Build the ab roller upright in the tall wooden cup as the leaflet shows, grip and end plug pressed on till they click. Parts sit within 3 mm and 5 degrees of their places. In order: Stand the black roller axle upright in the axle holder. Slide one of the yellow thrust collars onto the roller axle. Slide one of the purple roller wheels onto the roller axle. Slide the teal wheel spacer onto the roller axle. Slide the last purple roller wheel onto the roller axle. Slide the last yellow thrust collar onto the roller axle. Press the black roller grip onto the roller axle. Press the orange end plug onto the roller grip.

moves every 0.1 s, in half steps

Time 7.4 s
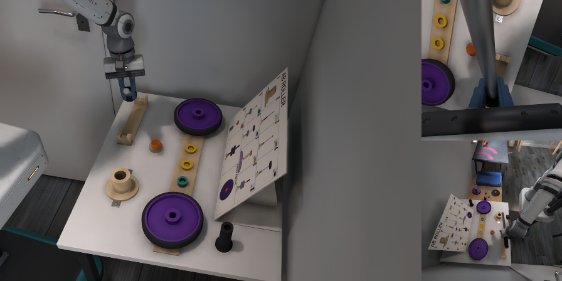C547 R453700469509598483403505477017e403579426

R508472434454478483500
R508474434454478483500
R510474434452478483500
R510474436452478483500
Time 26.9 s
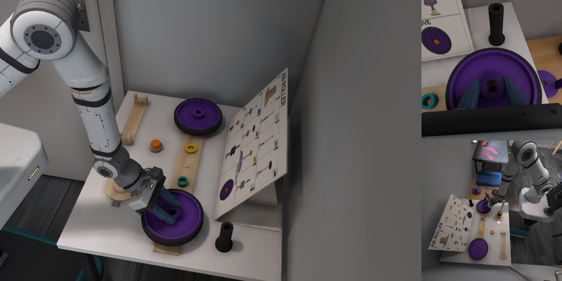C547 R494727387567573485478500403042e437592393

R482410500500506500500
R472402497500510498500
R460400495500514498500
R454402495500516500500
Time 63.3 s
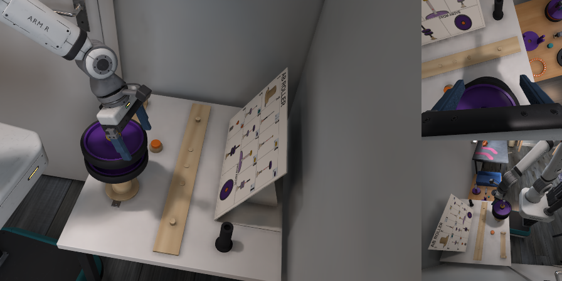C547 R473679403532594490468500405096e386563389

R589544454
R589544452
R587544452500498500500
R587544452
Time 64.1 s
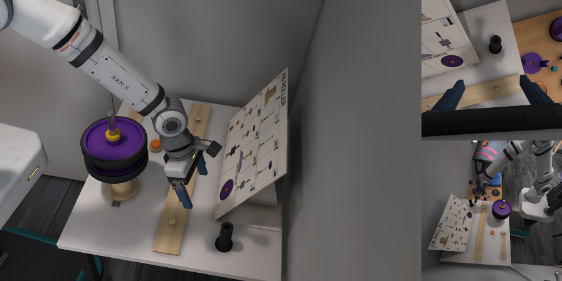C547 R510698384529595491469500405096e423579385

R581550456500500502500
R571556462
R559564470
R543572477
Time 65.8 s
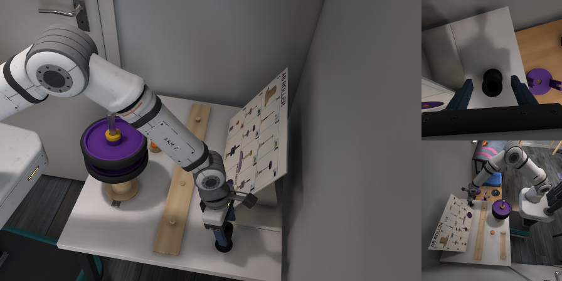C547 R530726374529595491469500405062e447603380

R504518498500500500480
R504516500
R502510500
R500506500
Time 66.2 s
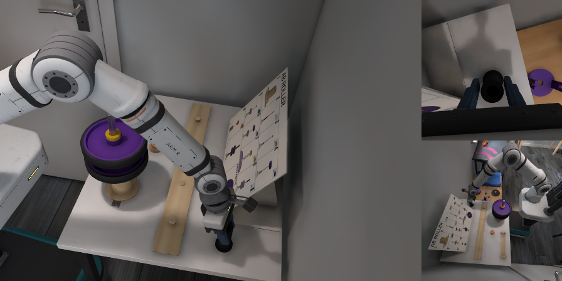C547 R530729374528595491469500405042e449606380

hold
hold
R500498500500500500460
R500498500500500500460
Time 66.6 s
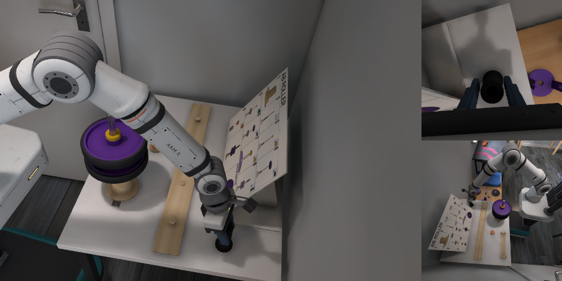C547 R530730374528595491469500405042e449606380

R500498500500500500460
R500500500500500500465
hold
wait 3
R498486500
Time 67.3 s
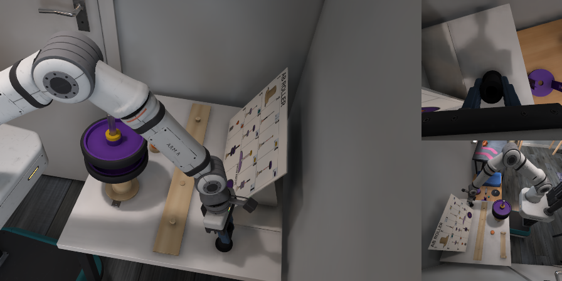C547 R530730374528595491469500405032e449606380

R498470500
R496446502
R492430506500498500500
R478416513500496500500
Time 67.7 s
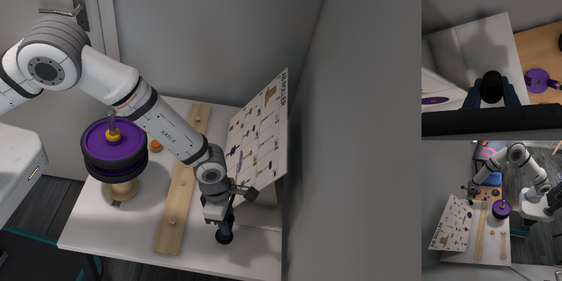C547 R529718374529595491470501405032e444600380

R461410521500494500500
R447412531500494500500
R439418536500492502500
R435422538500490502500
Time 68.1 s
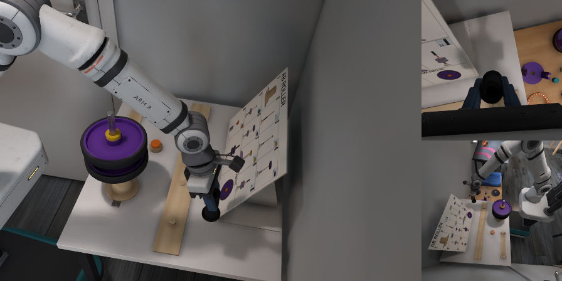C547 R518700381529595493475500403032e431585383

R435422536500490500500
R435422538500492500500
R435422538500492502500
R435422538502490502500
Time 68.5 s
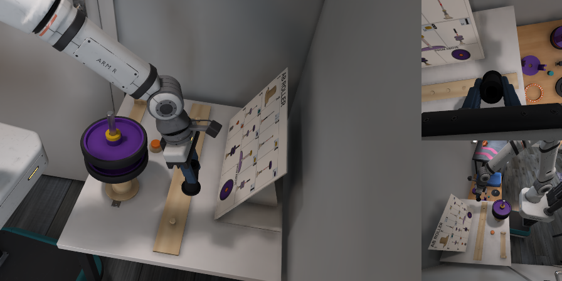C547 R506685388530595494481500402032e413573386

R435424538502490502500
R435424538500492500500
R433426538500492500500
R431428540500490500500
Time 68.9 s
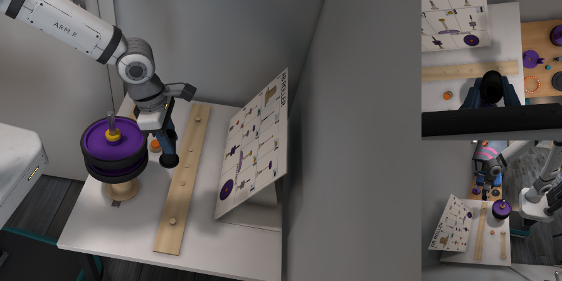C547 R490667397530595497488501401032e394565387

R431430540500490502500
R429434544500490502500
R427436544500490502500
R421442546502490500500
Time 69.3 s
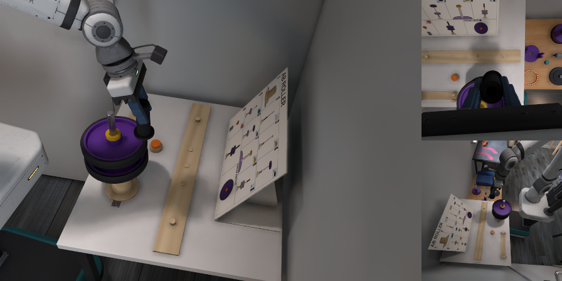C547 R474653406530595499496500400032e376561385

R419448548502490500500
R417462548500492500500
R419478548500492502500
R441502536500494502500
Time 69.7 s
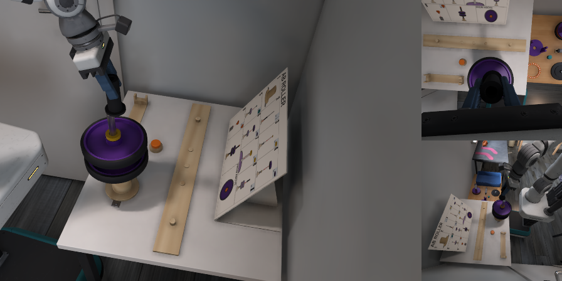C547 R457646416530595501502500400032e359560381

R465518521500496502500
R488518510
R496508504
hold
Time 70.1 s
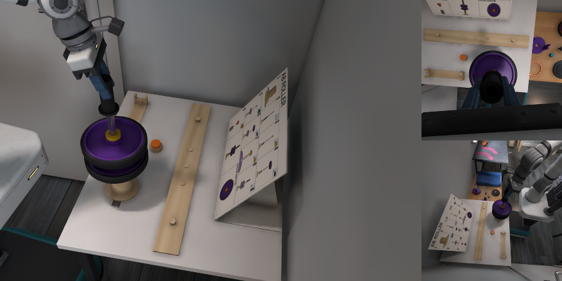C547 R454649418529596501503500400032e357561379

hold
R502506500
R502512500
R502516500
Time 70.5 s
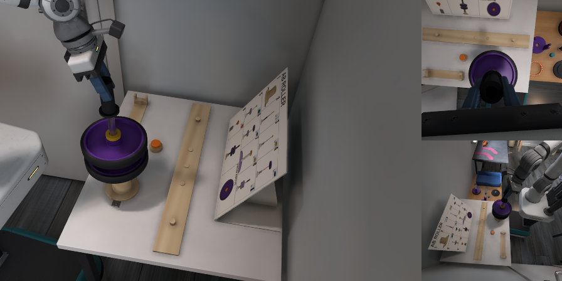C547 R454651418529596501503500400032e358561380

R500516500
R500522500
R500530500
R500542500
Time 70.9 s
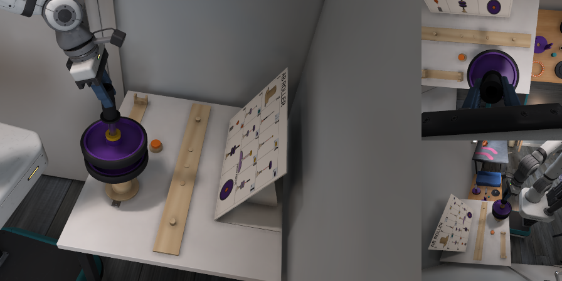C547 R454657418529596501503500400032e360560381

R500550500
R500552500
R500550500
R500540500
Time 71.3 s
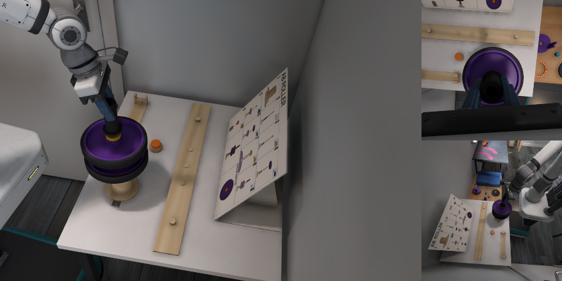C547 R454667418529596501503500400032e366560383

R500528500
R500520500
R500520500
R502526500502500500500
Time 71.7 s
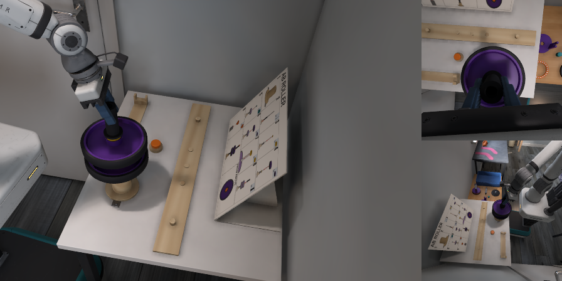C547 R454670418530595501503500400032e368560384

R502532500
hold
hold
R500514500
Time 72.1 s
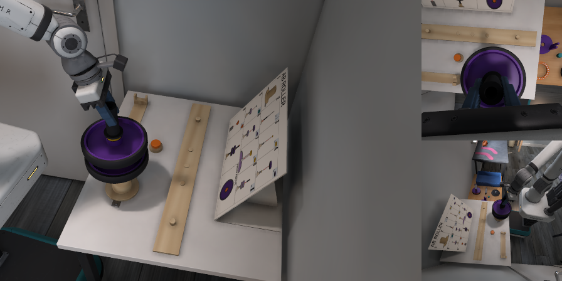C547 R455671418531595502503501400032e368560385

R498502500
R498490500
R496482500
R496480500500500502500
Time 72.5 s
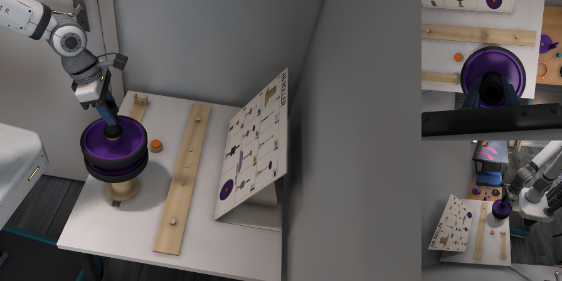C547 R455669418530595502503501400032e367561384

hold
hold
hold
R498504500
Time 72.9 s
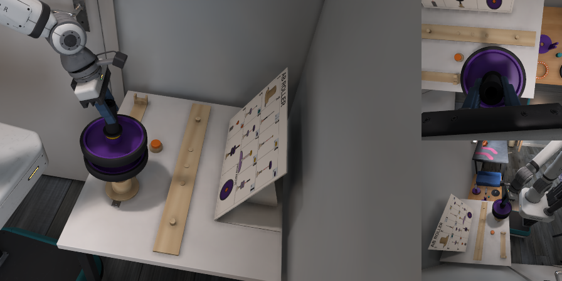C547 R455669418530595502503501400032e366560384

R498512500500500502515
R498510500
R498502500
hold
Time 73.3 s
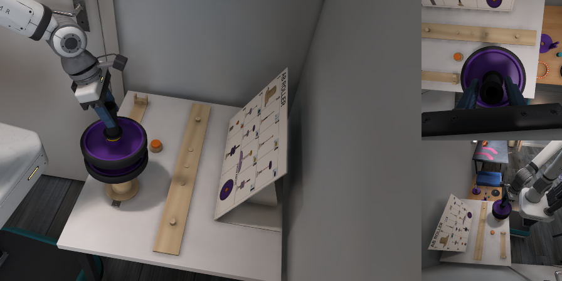C547 R454671418530595501503501400047e368560384

hold
hold
R496498500
R484488500
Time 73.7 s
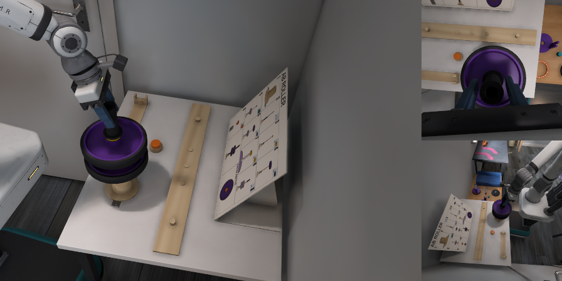C547 R454670418530596501503501400047e368560384

R466476501500500500506
R442464504
R432460516500502500505
R451482547500508500500
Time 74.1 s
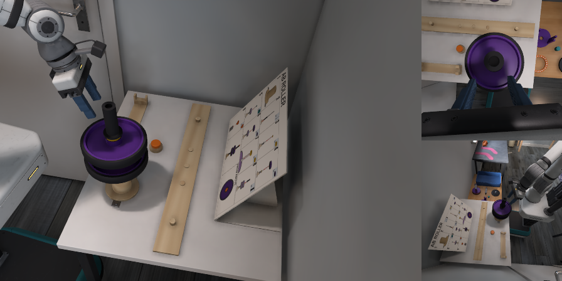C547 R444664419530595501502501400054e356561378

R482514578500512500500
R511540594500514500500
R524552593500516500500
R530558585500516498500
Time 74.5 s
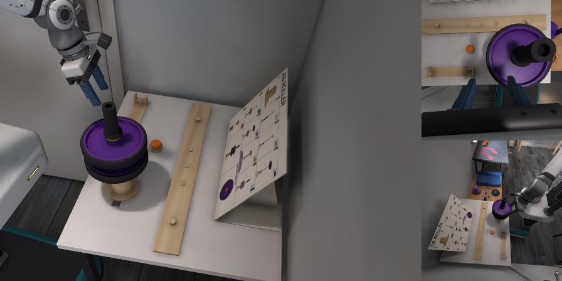C547 R444672439530595497491500400054e368560386

R536566581500516498500
R540572573502516498500
R544576563502516498500
R549582553500516498500
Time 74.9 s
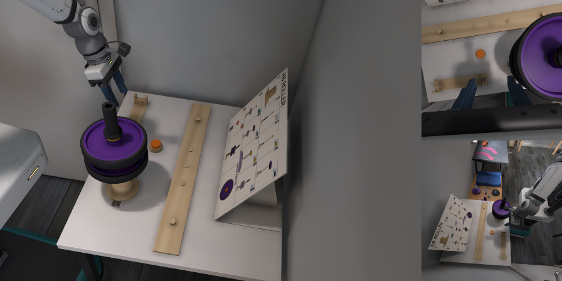C547 R452687454531595493479500402054e386565406

R551586543500518500500
R553590529502518500500
R556590517502516498500
R558592508500514498500
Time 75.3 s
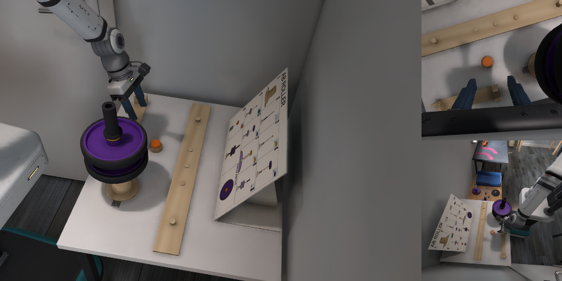C547 R462704459530595490468500405054e403576422

R556592499500514498500
R552594493500514498500
R542592493500510498500
R528578495500506498500
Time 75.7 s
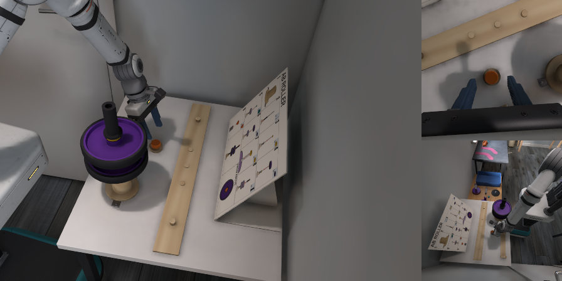C547 R473726459530595487459500409054e417590431

R514556496
R504528498
hold
hold
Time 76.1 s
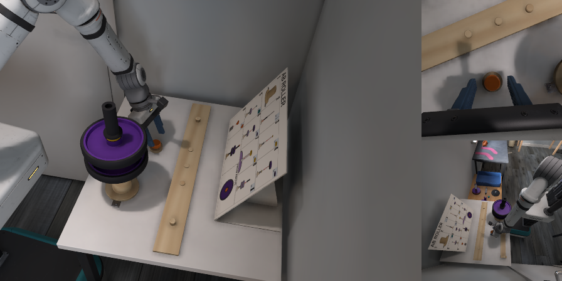C547 R474732458530594486458500409054e422596434

hold
hold
R500512502500502500493
R500524502500502500488
R500530502
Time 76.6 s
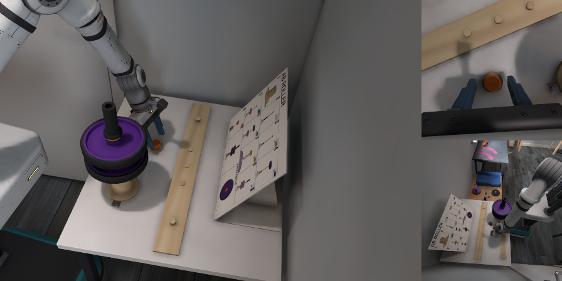C547 R474734458530594486457500410054e423598435

R500524500
R498514500
hold
hold
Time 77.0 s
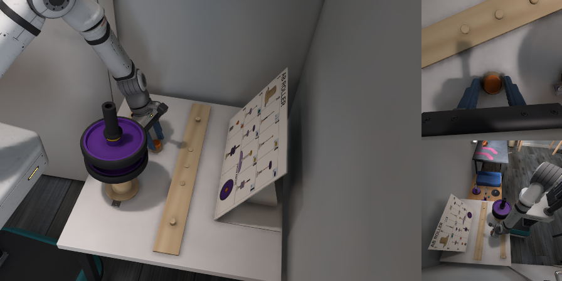C547 R474738459530594486457500410042e424600436

R500500498500500500460
R500500500500500500460
R500500500500500500460
R500500500500500500466
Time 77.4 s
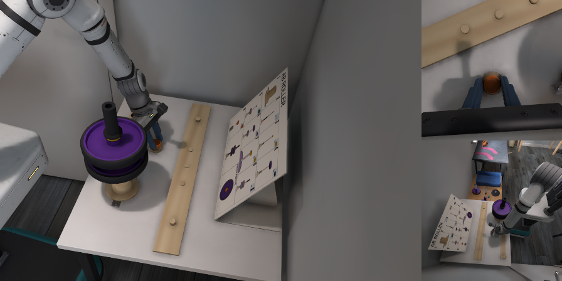C547 R474738459530594486457500410031e424600436

hold
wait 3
R500486500
R500468500
R500446498500498500500
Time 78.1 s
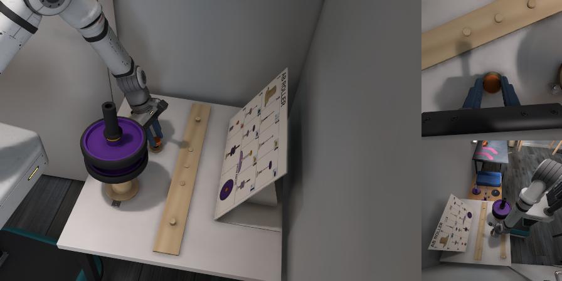C547 R474733458530594486457500410031e423598435

R498428496
R496408494500496500500
R494396490500492500500
R492392486500488502500
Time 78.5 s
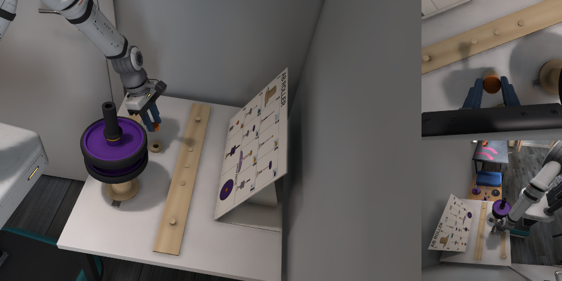C547 R474717457531594488461501408031e415586427

R492394482500486502500
R491396480500486500500
R489396478500486500500
R485396472500486500500
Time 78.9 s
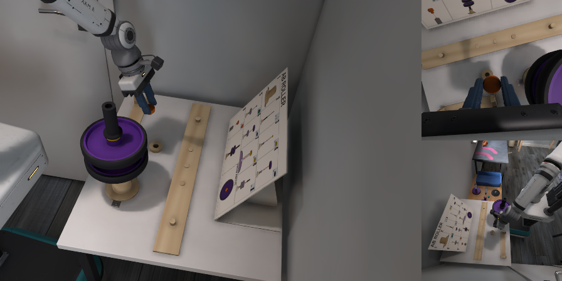C547 R471691453531595492472501404031e402573414

R483398468498484500500
R481400461498484500500
R477404457500484500500
R473410449500484500500
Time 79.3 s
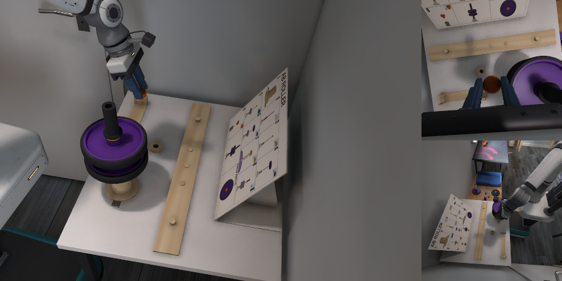C547 R468673445533594495482501402031e388565400

R470414441500484500500
R466422435500484500500
R462432427498484502500
R460446421498484502500
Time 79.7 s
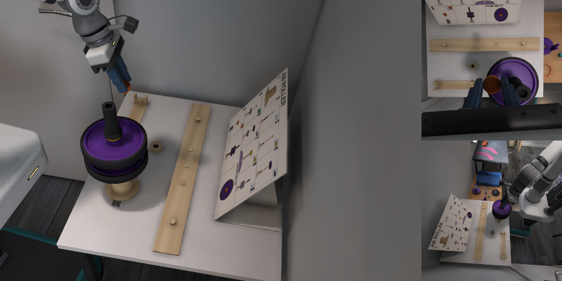C547 R460654430533594499496501400031e370561386

R460460421500486500500
R468484437500490500500
R477506459498494500500
R490512482
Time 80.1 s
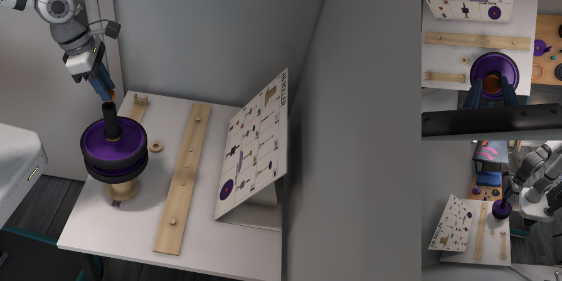C547 R454652418533594501503501400031e357561379

hold
R500500500
hold
hold
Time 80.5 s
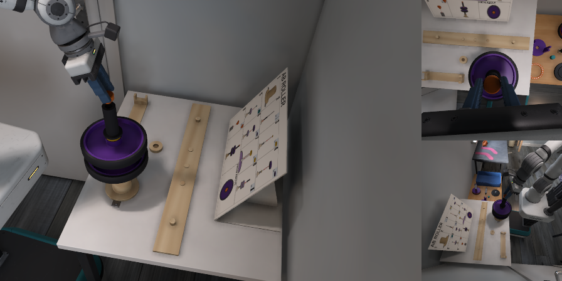C547 R454652418533594501502500400031e357561379

hold
R500506500
R500512500
R500516498
R500516498
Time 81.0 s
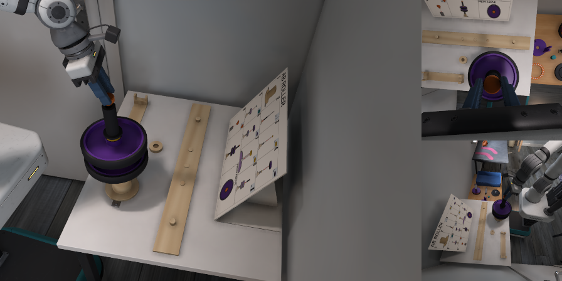C547 R454654418533594501502500400031e357561379

R500516500
R502514502
R502516500
R500516500
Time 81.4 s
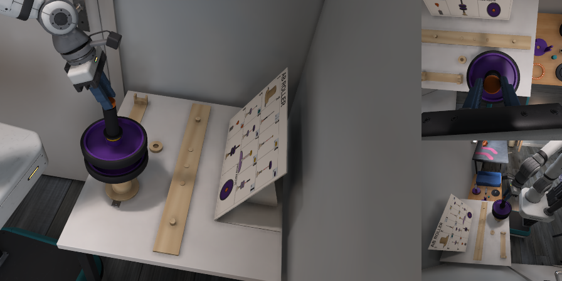C547 R454658418533594501502500400031e359560380

R500516500
R500524500
R502530500500498502500
R502532500
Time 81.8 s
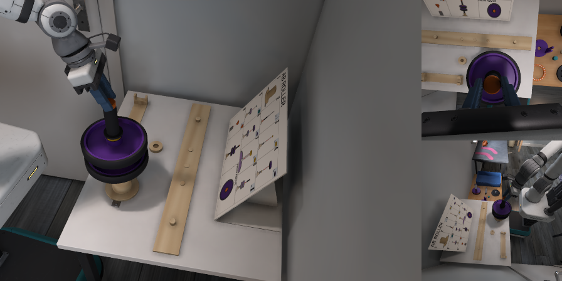C547 R454659418535594502503501400031e360560380

R502530498500500504500
R500526498
R498514498
R498502498
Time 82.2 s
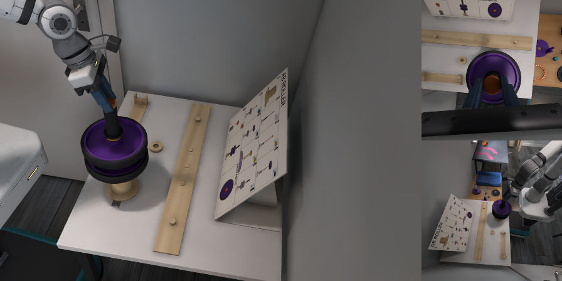C547 R454660418534594502503501400031e360560380

R500492500
R500482500
R498480500
hold
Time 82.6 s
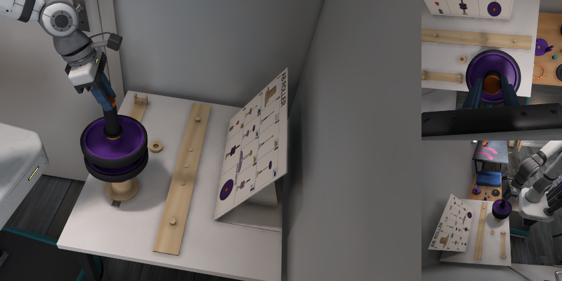C547 R454658418533594502503501400031e359561380

hold
hold
R500506500
R498514500500500500515
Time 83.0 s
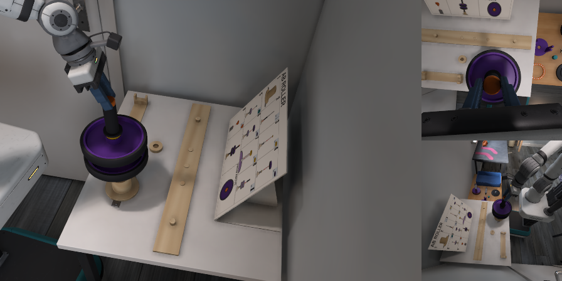C547 R454658418533594502503501400031e359560380

R498510500
hold
hold
hold
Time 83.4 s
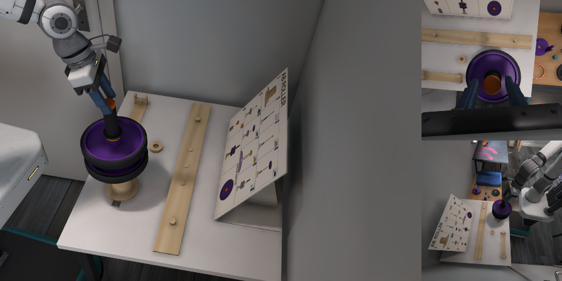C547 R454659418533594502503501400046e360560380

R500502500
R500498500500500500504
R496484500
R488464498500500500510
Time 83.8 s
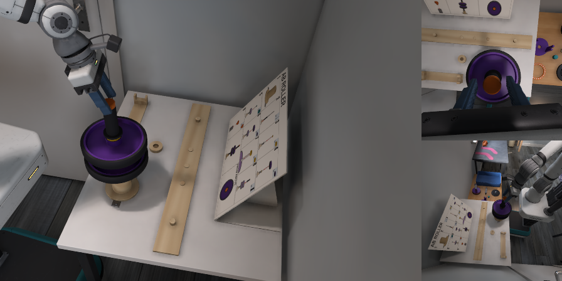C547 R453658418533594502503501400050e359561380

R470444497
R450434499500500500515
R428442498
R418460498500500500512
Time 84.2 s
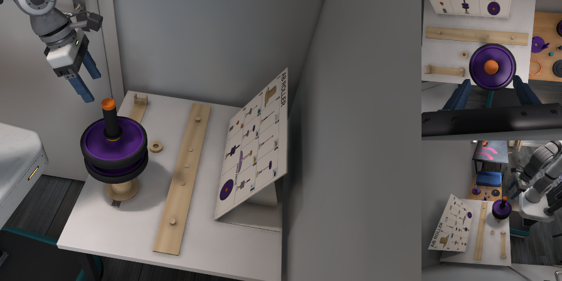C547 R443646417533594502503501400073e346563373

R428476498
R450484499
R476492499
R492498500
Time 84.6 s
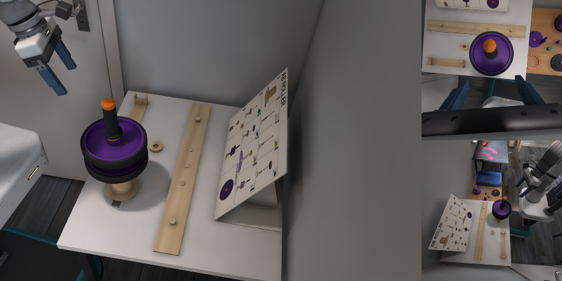C547 R432642417533594502503501400080e337566364

hold
hold
hold
hold
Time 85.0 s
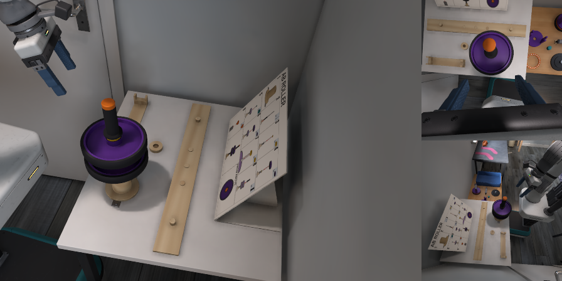C547 R432642417533594502503501400080e337566364

hold
hold
hold
hold
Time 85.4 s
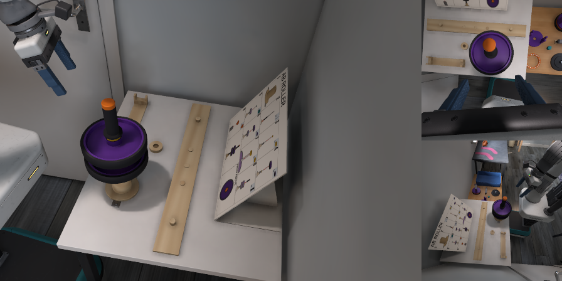C547 R432642417533594502503501400080e337566364

done
